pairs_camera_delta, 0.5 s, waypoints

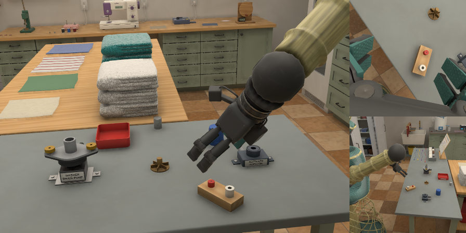R 85 73 793, -39 61 69, 67 -33 67, 112. Base. Camera 563, -3 -92 -39

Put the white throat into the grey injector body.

position x=+41 y=+31 z=+89 rotation rx=-6.8 ry=+3.8 rz=-3.3 | base forward=+0 left=+0 turn_left=+0.0
